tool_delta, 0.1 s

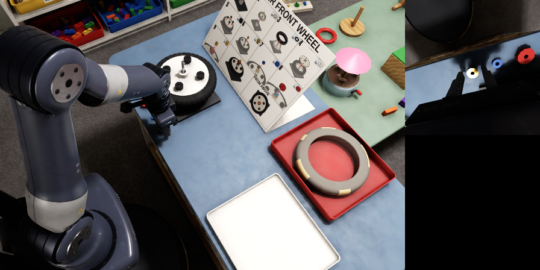R -117 814 465, 0 100 -1, -52 0 86, 42. Base. Camera 843, 0 88 47, 100 0 0

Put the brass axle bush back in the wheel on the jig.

R500500500500500500460 B500500500
